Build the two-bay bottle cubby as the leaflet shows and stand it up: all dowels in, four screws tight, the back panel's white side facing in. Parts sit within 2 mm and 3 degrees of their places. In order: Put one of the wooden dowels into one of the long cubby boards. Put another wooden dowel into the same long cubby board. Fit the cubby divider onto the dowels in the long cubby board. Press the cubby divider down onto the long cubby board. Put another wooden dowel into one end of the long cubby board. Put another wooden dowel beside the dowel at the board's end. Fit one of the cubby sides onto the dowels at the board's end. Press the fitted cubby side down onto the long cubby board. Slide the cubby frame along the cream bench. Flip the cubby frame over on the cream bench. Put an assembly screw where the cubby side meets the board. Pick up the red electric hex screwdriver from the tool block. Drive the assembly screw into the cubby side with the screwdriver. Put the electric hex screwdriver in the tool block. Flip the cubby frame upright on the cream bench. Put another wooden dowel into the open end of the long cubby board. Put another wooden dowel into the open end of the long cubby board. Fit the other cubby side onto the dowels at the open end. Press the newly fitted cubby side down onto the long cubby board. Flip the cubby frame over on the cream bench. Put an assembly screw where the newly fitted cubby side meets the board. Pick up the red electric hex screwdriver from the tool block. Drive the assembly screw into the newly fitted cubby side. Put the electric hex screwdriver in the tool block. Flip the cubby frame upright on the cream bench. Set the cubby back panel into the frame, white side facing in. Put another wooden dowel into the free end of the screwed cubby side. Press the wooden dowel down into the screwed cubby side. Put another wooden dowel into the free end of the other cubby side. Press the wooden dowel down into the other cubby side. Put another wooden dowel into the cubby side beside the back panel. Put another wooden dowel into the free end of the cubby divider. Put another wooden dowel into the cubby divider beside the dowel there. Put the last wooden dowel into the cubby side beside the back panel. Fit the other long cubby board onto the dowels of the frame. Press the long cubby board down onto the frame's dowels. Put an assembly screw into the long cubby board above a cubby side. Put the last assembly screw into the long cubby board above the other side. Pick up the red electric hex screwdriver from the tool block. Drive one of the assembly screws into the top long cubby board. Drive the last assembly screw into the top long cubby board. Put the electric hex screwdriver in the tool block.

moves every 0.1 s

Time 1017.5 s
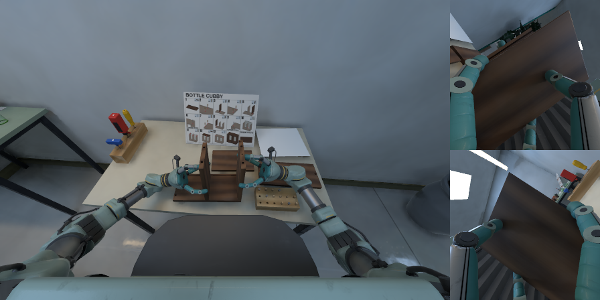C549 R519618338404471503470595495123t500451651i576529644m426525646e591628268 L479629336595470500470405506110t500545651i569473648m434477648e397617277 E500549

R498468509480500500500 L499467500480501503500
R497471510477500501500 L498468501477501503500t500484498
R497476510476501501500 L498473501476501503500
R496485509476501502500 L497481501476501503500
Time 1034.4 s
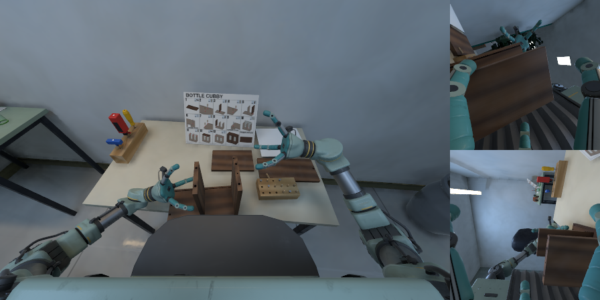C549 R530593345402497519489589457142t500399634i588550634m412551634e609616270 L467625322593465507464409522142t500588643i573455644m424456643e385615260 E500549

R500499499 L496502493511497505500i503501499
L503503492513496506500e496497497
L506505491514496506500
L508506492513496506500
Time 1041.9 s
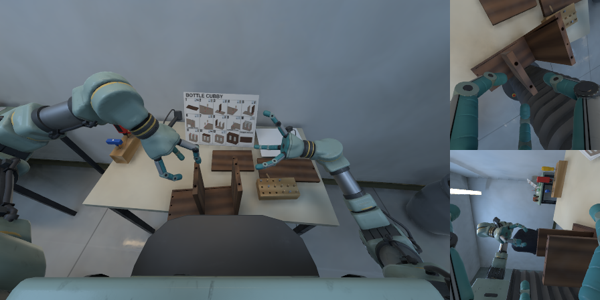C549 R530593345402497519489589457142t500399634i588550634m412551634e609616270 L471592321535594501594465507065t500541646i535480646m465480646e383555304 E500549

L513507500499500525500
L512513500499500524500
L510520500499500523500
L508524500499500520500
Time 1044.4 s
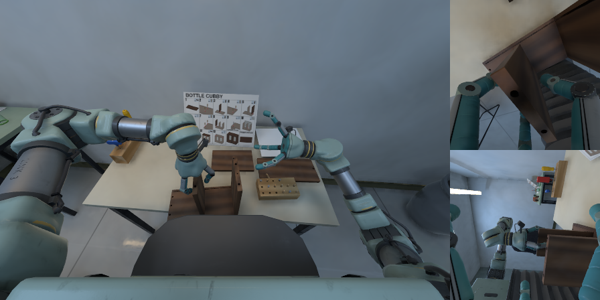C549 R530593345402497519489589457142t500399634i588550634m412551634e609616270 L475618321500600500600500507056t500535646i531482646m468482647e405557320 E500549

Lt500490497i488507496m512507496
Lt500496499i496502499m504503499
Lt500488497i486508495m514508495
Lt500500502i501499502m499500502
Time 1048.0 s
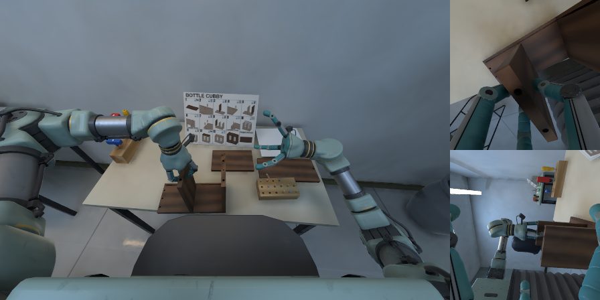C549 R530593345402497519489589457142t500399634i588550634m412551634e609616270 L461618328500600500600500502009t500521646i507495643m494495642e393554313 E500549

L465498514500503500500t500474485i497517493m504517492
L464498514500503500500
L464498515500503500500
L465498515500503500500
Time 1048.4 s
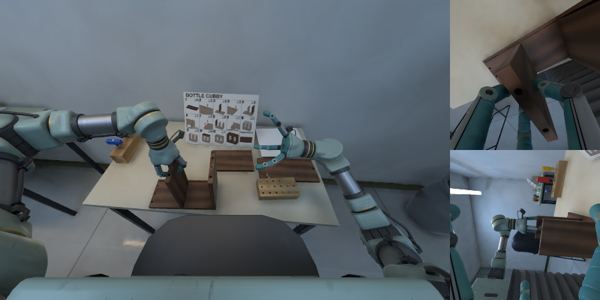C549 R530593345402497519489589457142t500399634i588550634m412551634e609616270 L450618333500600500600500499009t500521646i507495643m494495642e385552307 E500549

L465498514500503500500
L466498514
L467497514501503501500
L468497514
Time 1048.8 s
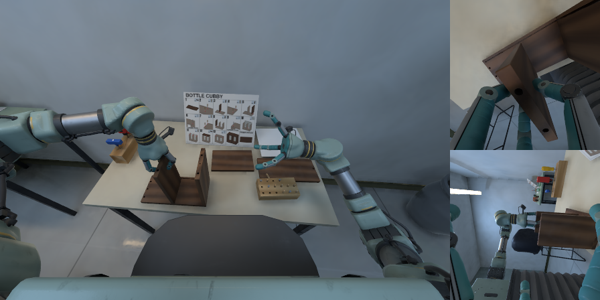C549 R530593345402497519489589457142t500399634i588550634m412551634e609616270 L440618338500600500600500496009t500521646i507495643m494495642e380551302 E500549

L470497512501503500500
L472497511500502500500
L475497510500502500500
L478497509500502500500t500473484i498517493
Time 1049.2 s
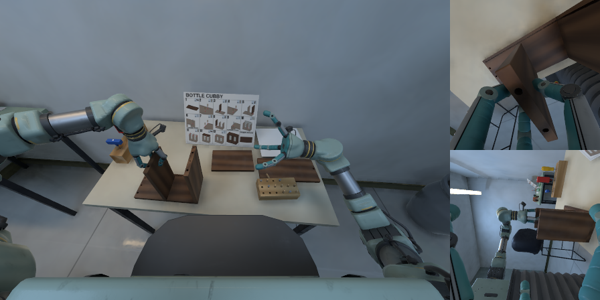C549 R530593345402497519489589457142t500399634i588550634m412551634e609616270 L431618342500600500600500493009t500521646i507495643m494495643e376550298 E500549

L481497508
L484497506
L488497504500501500500
L492497503
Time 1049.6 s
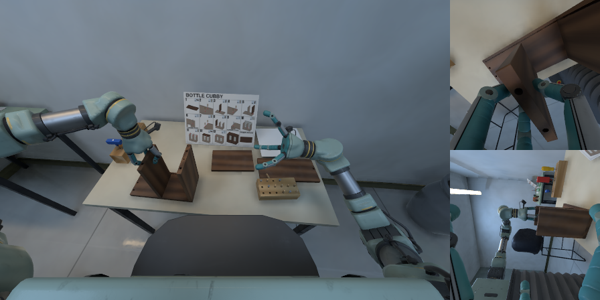C549 R530593345402497519489589457142t500399634i588550634m412551634e609616270 L426618344500600500600500492009t500521646i507495643m494495642e375550296 E500549

L495498501
L498499500
hold
hold
Lt500478489i496509496m505510495
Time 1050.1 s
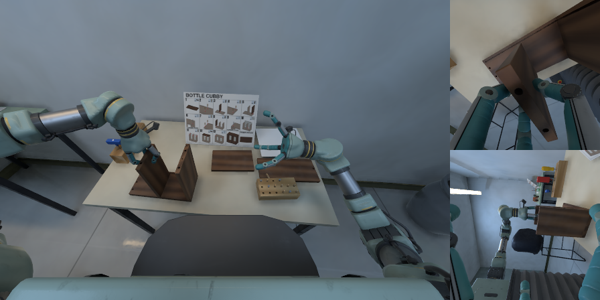C549 R530593345402497519489589457142t500399634i588550634m412551634e609616270 L425618345500600500600500491010t500521646i507495643m494494643e374550296 E500549

Lt500492497i499504499m501504499
Lt500501500i501500500m499500500
Lt500502500i502499500m498499500
Lt500503500i503499500m497499500
L500499499t500503499i504498500m496498500
Lt500512499i516491502m483491502
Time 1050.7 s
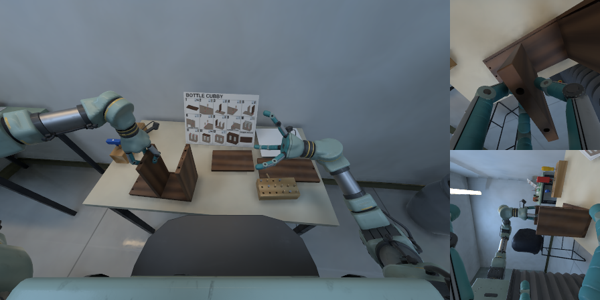C549 R530593345402497519489589457142t500399634i588550634m412551634e609616270 L424618345500600500600500491016t500525647i510494643m491493643e375550296 E500549

Lt500515500i519489503m480490503
Lt500510501i517491503m482491503
Lt500502501i510495502
Lt500498500i505498501m495498501
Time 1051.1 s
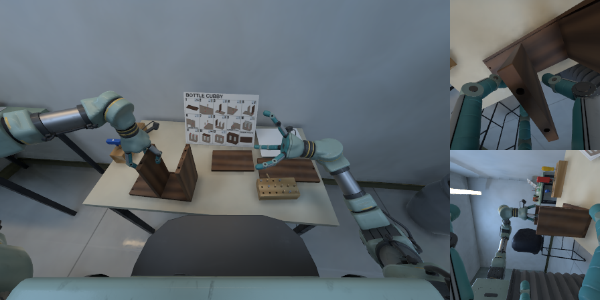C549 R530593345402497519489589457142t500399634i588550634m412551634e609616270 L424618345500600500600500491053t500538647i528483646m472483646e375550296 E500549

hold
Li502499500m498499500
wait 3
L500488499
L500475499
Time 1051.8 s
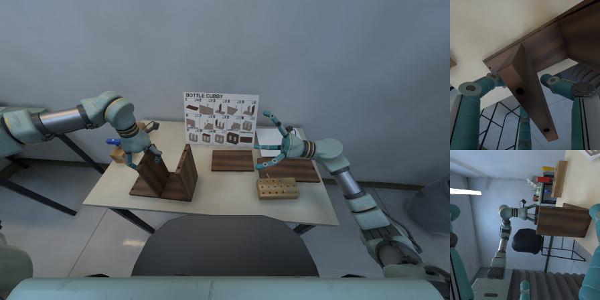C549 R530593345402497519489589457142t500399634i588550634m412551634e609616270 L424618345500600500600500491056t500536646i531482647m469482646e375550296 E500549

L500459499
L501450498
L501451498
L501459498
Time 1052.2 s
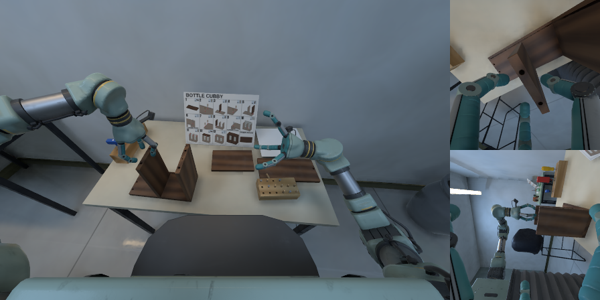C549 R530593345402497519489589457142t500399634i588550634m412551634e609616270 L425605345500600500600500491056t500536646i531482647m469482646e374543295 E500549

L500473499
L500485499
hold
hold
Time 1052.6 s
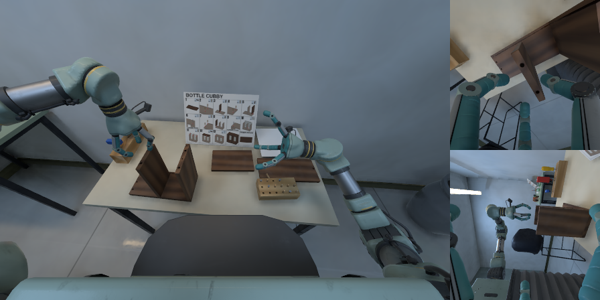C549 R530593345402497519489589457142t500399634i588550634m412551634e609616270 L424598345500600500600500491056t500536646i531482647m469482646e375540295 E500549

hold
hold
B499506499
B497517496
B495529492
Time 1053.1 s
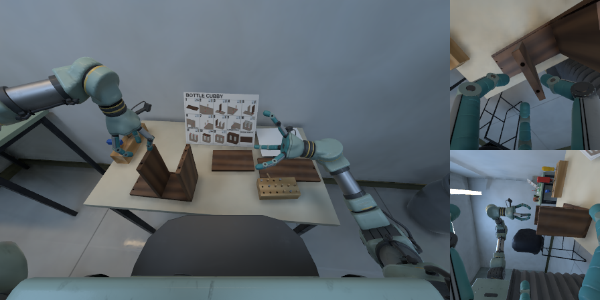C549 R529594345402497519489589457142t500399634i588550634m412551634e607616270 L424598345500600499600500491056t500536646i531482647m469482646e372540294 E500549

B494540490
B492550488
B491558486
B490562484
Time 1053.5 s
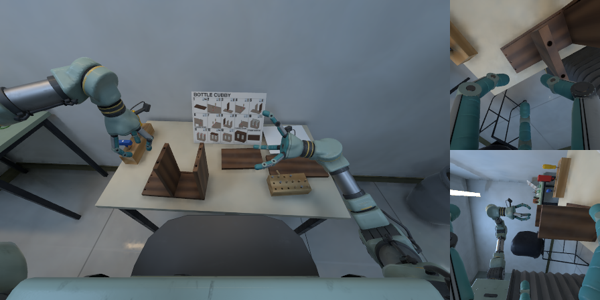C549 R529593345402497519489590457142t500399634i588550634m412551634e608616270 L424598345500600500600500491056t500536646i531482647m469482646e374540294 E500549

B490565484
B490565484
B490563484
B491557486
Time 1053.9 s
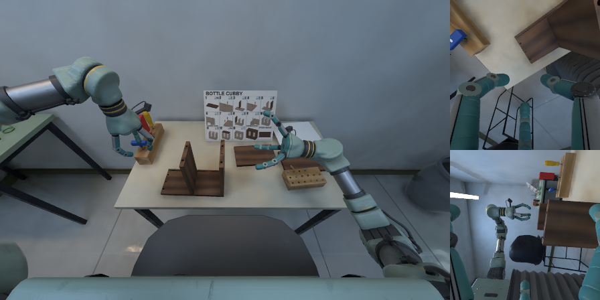C549 R530593345402497519489589457142t500399634i588550634m412551634e610616270 L425598345500600500600500491056t500536646i531482647m469482646e375540295 E500549

B492551488
B494542490
B495531492
B497518495
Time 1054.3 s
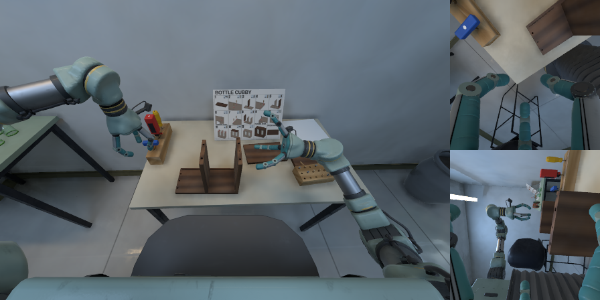C549 R531593345402498519490590457142t500399634i588550634m412551634e611616270 L425598345501600500600499491056t500536646i531482647m469482646e377540295 E500549

hold
hold
hold
hold
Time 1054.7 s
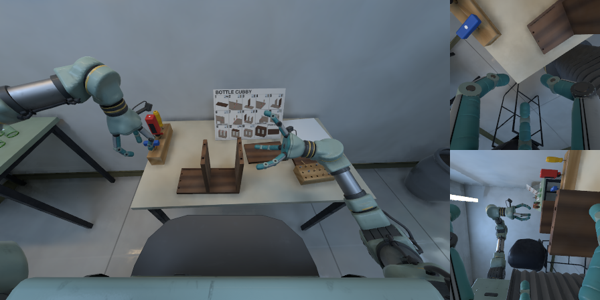C549 R530594345402497519489589457142t500399634i588550634m412551634e609616270 L425598345500600500600500491056t500536646i531482647m469482646e374539295 E500549

hold
hold
hold
hold
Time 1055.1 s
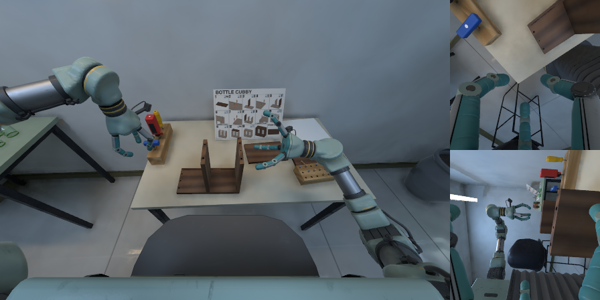C549 R530593345402497519489590457142t500399634i588550634m412551634e610616270 L425598345500600500600500491056t500536646i531482647m469482646e375540295 E500549

hold
R504502499505498502500 L510490499500500494500t500506500i505497500m495497500
R505507500510497504500 L518483499500499488500t500515500i513493500m487493500
R504516501514496505500 L526481500500499483500t500522500i519489500m481489500
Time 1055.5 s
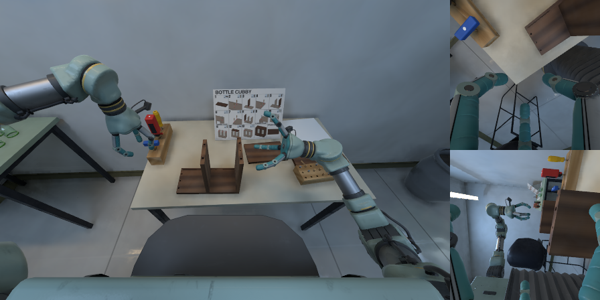C549 R530594345402495517489591460142t500399634i588550634m412551634e608617270 L427596345505600499600495491067t500542647i536479647m464479646e374540294 E500549

R501524503514496506500 L530485500500499480500t500526500i523487500m477487500
R498530504514496506500 L531493500500499478500t500524500i524486500m476486500
R496533504513496506500 L532500500500499476500t500526498i524486498m476486498
R494535504513497505500 L532507500500499475500t500520497i520488496m480488496
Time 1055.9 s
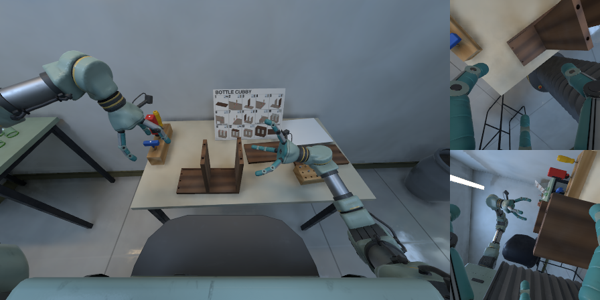C549 R530603346402487512484595474142t500399634i588550634m412551634e603620271 L437593345527596499596473493132t500574647i564463647m436463647e373544294 E500549

R493535504512497505500 L531511501500499474500t500514497i512493496m488493496
R492535504512498505500 L530514501500499474500t500508497
R492534504511498505500 L529517501500499474500
R491534504511498505500 L528519501500498474500t500501499
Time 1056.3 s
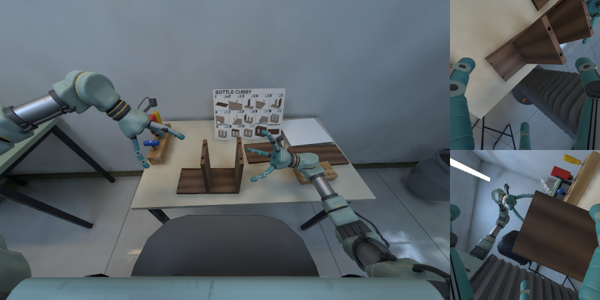C549 R528614348402480507479597486142t500399634i588550634m412551634e596623274 L447597345552585499585448494142t500589643i576456643m424456643e372553292 E500549

R491533503511498505500 L527520501500498474500
R490531503511498505500 L526521501500498474500
R490528502511498505500 L524521501500499474500
R493519501 L522522501500499474500
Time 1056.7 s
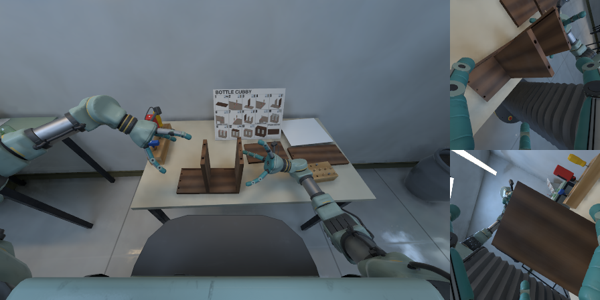C549 R525624349403474502474596497142t500399634i588550634m412551634e589624279 L456603346574568499567426495142t500589643i576456643m424456643e371564289 E500549

L521522501500499474500
L519523501499499474500
L518523500499499474500
L515523501499499474500
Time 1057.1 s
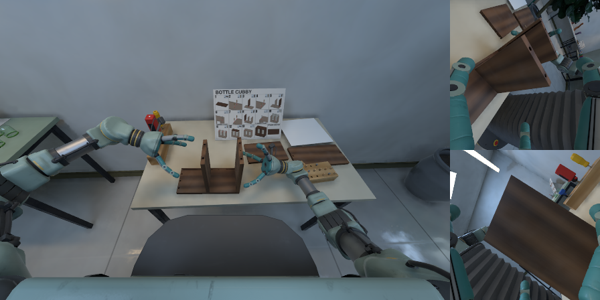C549 R524627349404472500472596500142t500399634i588550634m412551634e587623281 L463610347590544499544410497142t500589643i576456643m424456643e373577287 E500549

L514523501500499474500
L512523501499499474500
L511523501499499474500
L510522501499499475500
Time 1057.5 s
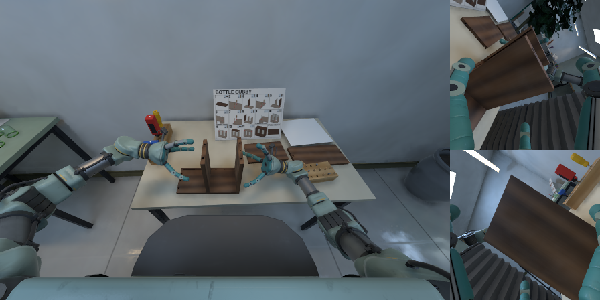C549 R524627349404473500473596500142t500399634i588550634m412551634e587623281 L467617347598518499518402498142t500589643i576456643m424456643e379592285 E500549

L509522500500500475500
L509521500500500476500
L509521500500499476500
L510519500499499477500
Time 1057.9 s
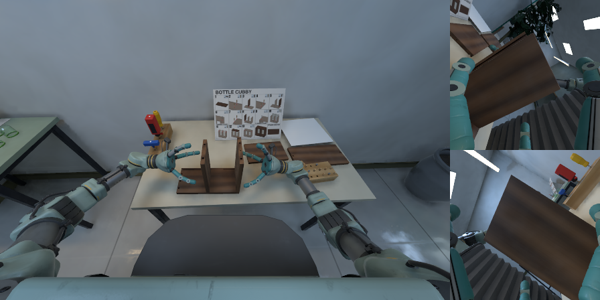C549 R524627349404473500473596500142t500399634i588550634m412551634e587623281 L470623348600491499491400499142t500589643i576456643m424456643e389605285 E500549

L511516499499499479500
L509510499499500485500
L506505499500500492500
hold
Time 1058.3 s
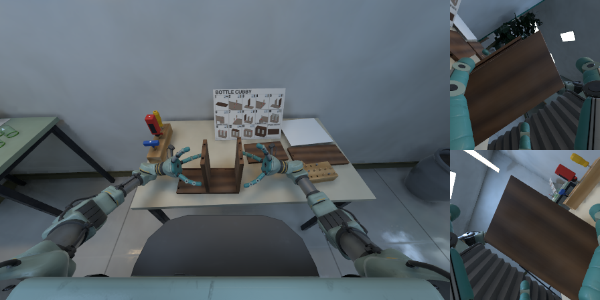C549 R524627349404473500473596500142t500399634i588550634m412551634e587623281 L472627348596473500473404500142t500589643i576456643m424456643e399613286 E500549

hold
hold
hold
R493503499 L506504499
R487508500501500501500 L512509499
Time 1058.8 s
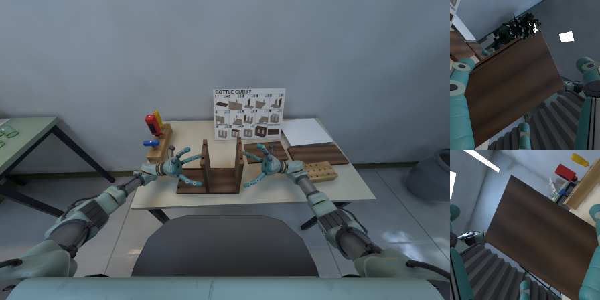C549 R524627349404473500473596500142t500399634i588550634m412551634e587623281 L472628348596472500472404500142t500589643i576456643m424456643e400613286 E500549

R482512500 L517513498
R482513499t500503503i497498502m503498502 L518513499
R487510499t500503502i495497503m504497503 L513509499
R494507498t500513507i482490510m517490510 L508505499t500497502i498501502m502501502
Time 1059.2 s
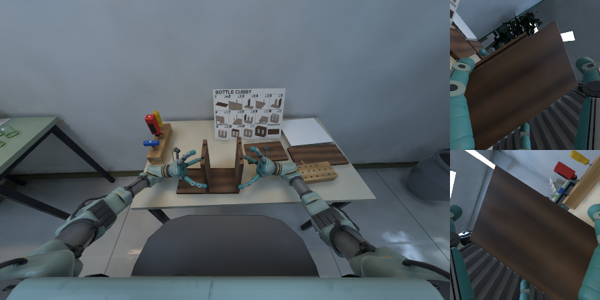C549 R519631350404472500472596501142t500401636i585549636m414549636e583624283 L478632348596472500472404500142t500589643i576456643m424456643e404615287 E500549

R499503499t500505504i496498504m504498504 Lt500492504i491505504m507504504
R501502499t500502502i499500502m503499503 L501500498t500496502i497502502m502501501
R501502499t500499501i506504497m496503498 L501501498t500497502i497502502m503502502
R501502499t500503502 L501501498t500493502i486508505m513508505
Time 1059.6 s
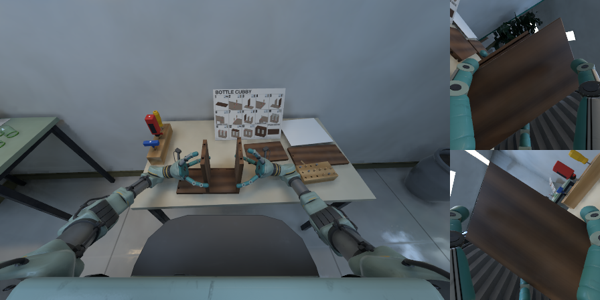C549 R519633350404472500472596501142t500406639i581547640m420546640e582624284 L478633348596472500472404500142t500583646i573458645m427458645e405616288 E500549

R501502499t500504503m498501498 L501501499t500478505i466519507m532519507
R501502498t500506504 L501501499t500473505i458523506m539522505
R500501498 L501500499t500467503i445528501m552528500
R500501498t500507504i500500499 L501498499
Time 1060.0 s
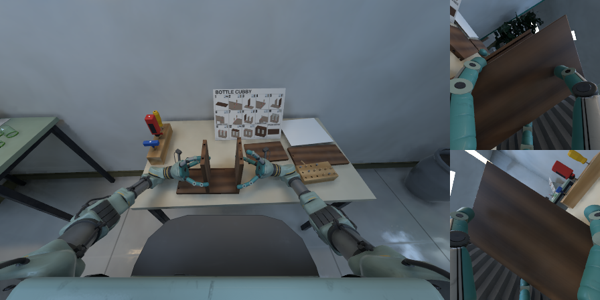C549 R519634350404472500472596501142t500412644i584548638m418547639e582624284 L478635348596473500473404500121t500555651i568470648m432469648e406616287 E500549

R499501498t500504501i492495505m506497504 L501498498t500484499i444523498m554523498
R499501498t500512503i478487510m520489509 L501499498t500486499i440523495m559522496
R499501498t500502501i493496505m506497504 L501500499
R499501499t500503501i502502500m497502498 L501500499
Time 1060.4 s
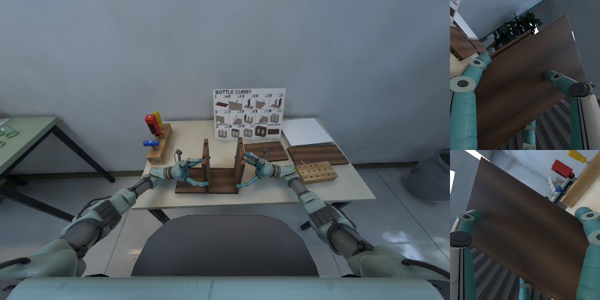C549 R519635349404472500472596500142t500422647i577542642m422543642e581624284 L479635348596471500471404500109t500544651i568476649m432475648e407616288 E500549

R499500499i504505498 L501501499t500492499
R499501499t500504500i503503498
Rt500504500 L502499499
R500498498t500505500 L502497499
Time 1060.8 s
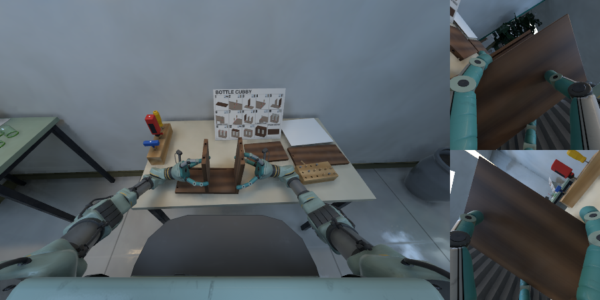C549 R518636350404472500472596501142t500424647i581546640m418547639e581624285 L479635348596471500471404500109t500544651i568478649m432477648e408617288 E500549

R500495498t500502500 L502495499
R501492498t500499500 L501493499m559518495
L501493499
hold
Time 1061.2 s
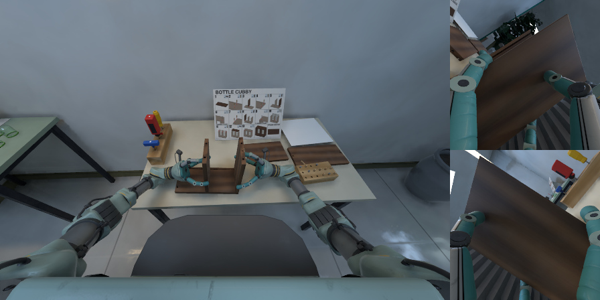C549 R518634349404472500472596501142t500424647i581546640m418547639e581624284 L479635348596472500472404500108t500542651i568478649m432477648e407616288 E500549

hold
Rt500499501i485492507m513493506
Rt500517504i463479511m534481511
Rt500496500i497499502m498501499
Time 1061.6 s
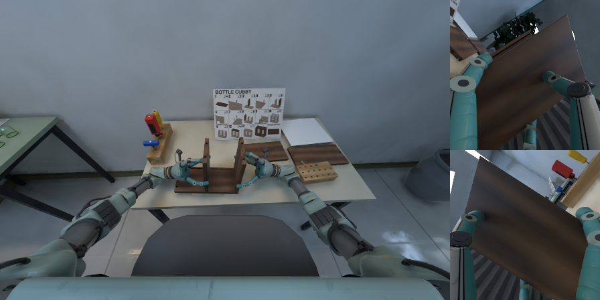C549 R518634349404472500472596500142t500426648i576542643m422543641e581624284 L479634348596472500472404500106t500541651i568478649m432477648e406616288 E500549

R499497499500500500500t500499498i503504498
Li440518495
Rt500502499
R500496498499500500500t500508500 L501494498499500501500
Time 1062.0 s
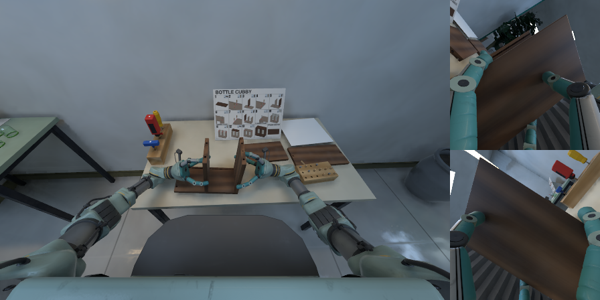C549 R518634350404472500472596500142t500425646i579545641m418546639e581624284 L479634348596472500472404500106t500540651i568478649m432477648e406616288 E500549

R500491498498500500500t500509500 L501490499498500500500
R501484499495500500500 L500483499495500500500e489493499
R500477499491500500500 L501475500491500500500
R499471499487500500500 L502468500487500500500
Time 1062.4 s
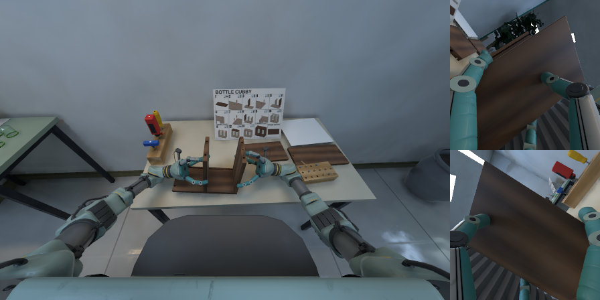C549 R519631350404471501471596496142t500433646i579546641m418547639e583625282 L478631348596473501473404504104t500538651i568478649m432477648e403615287 E500549

R499468499482500500500t500502500 L503462500482500499500
R499468500479500500500t500503500 L502463500479500499500
R499471500477500500500e506506486 L502466501476500498500t500499500
R499478500476500500500t500504501 L502474501476500498500
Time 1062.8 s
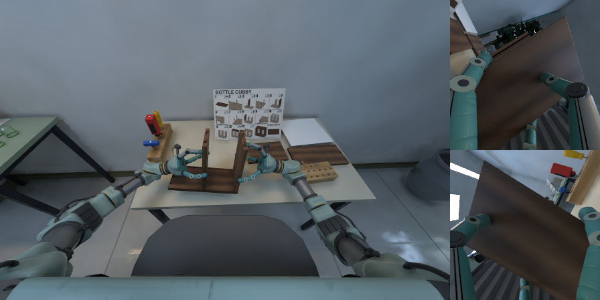C549 R519622350404472507471593476142t500433646i579546641m418547639e586626277 L479621349596474506473407524104t500537651i568479649m432477648e396611284 E500549

R499487500476501501500t500504501 L502483502475499498500
R500494500476501501500 L502490502475499498500
R500498500476501502500 L502494502475499498500
R500499500476501502500 L502496501475499498500
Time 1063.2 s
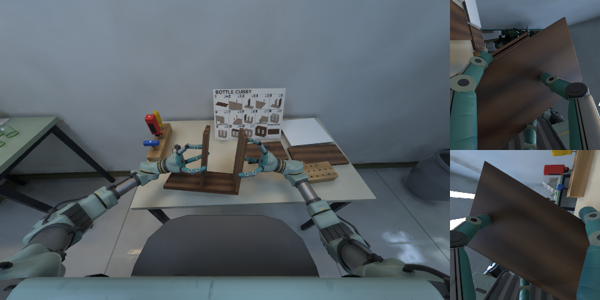C549 R519619351405473516469583454142t500434646i579546641m418547639e587628272 L479618350596476514472416547103t500537651i568480648m433478648e391609282 E500549

R500500500476501502500t500502502i492495504m508496504 L501497501475499498500
R500500499476501501500t500516503i470482510m529484511 L501499501475498498500
R500500499476501502500t500534499i448470508m550472509 L500499501475498498500
R500500499475502502500t500538496i441468504m555469504 L501500501475498498500
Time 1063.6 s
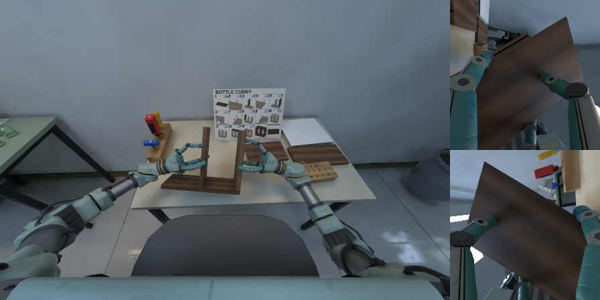C549 R519619352406476524466568434130t500448649i576536644m425537644e589629269 L479618351596479521470432567103t500537651i569482648m433478649e388607280 E500549

R500499499475503502500i441474502m555475502 L501498501475498498500
R500499499475503502500t500514498 L501498501475498499500m558517495e491489502
R500499499476502502500t500505500i441482501m555482501 L501498500475499499500
R501499499476503502500 L501499500476499499500
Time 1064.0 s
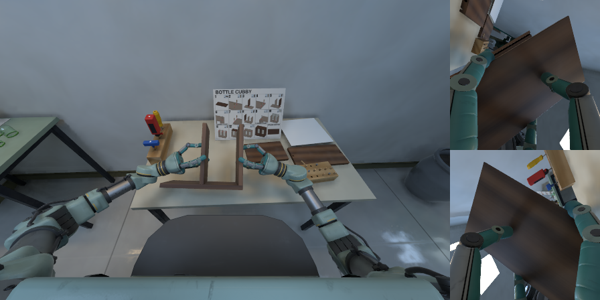C549 R519620352407481533462547420110t500470646i575525645m426527644e591630264 L479618352594483528467453582103t500538651i569483648m434479649e386605280 E500549

R501499499476503501500 L500499500476499500500
R502499499476503501500 L500499500476499500500
R502499499476504501500e513494496 L500499500475498500500
R502499498475504501500 L499500500475498500500
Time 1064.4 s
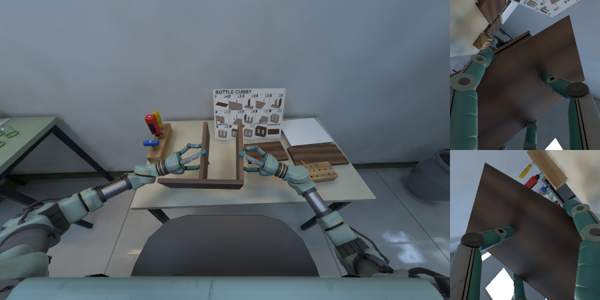C549 R519621352409489539460524412107t500472646i576523645m426526645e595628262 L479619352594490533465475591103t500538651i569484648m434479649e383601280 E500549

R502499498475505501500 L499500500475498500500
R502499498475505501500 L499500500475498500500
R502499498475505500500m555486501 L499499500475498501500
R503499498476504500500 L499499499475498501500
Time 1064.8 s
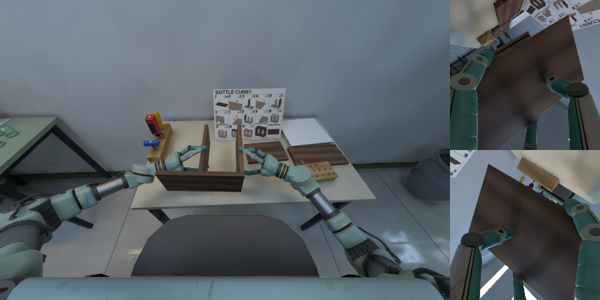C549 R520622352411500545455500411107t500472646i576522645m426525645e601625262 L479620353593499537463500593102t500538651i569485648m434480649e380596281 E500549

R503498498476504500500 L499499499475498501500
R502499498475504500500 L498500499475497501500
R503498498475504499500 L498500499475497501500
R503498498475504499500 L498499499475498501500
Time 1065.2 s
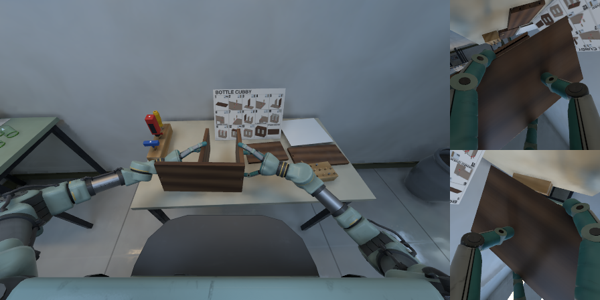C549 R520623352412512547452477415107t500472646i576522644m427524645e609618265 L478621353592510538461524589102t500537651i569486648m434481649e377590284 E500549

R503498498475504498500e518477517 L499499499475498501500
R503498498475504498500 L499499499475498502500
R503498498475504498500 L499501499475498502500
R503498498475504498500 L498501499475499502500
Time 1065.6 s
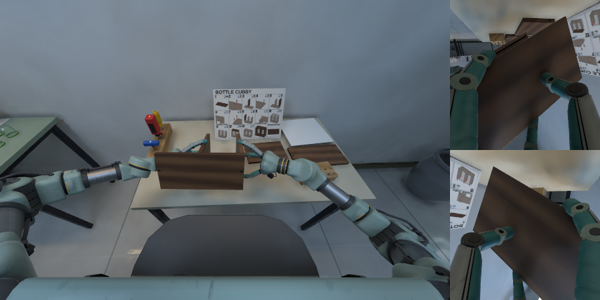C549 R520623352414526545448457426107t500472646i576522644m427524645e614611270 L479622353591520536459546579101t500537651i569486648m434482649e376581289 E500549

R503498498476504497500 L498501499475499502500
R503497499476503497500 L498500498475499502500
R503497499476503497500 L498500498475499502500
R503497498475502498500 L498500498475499502500i438509495
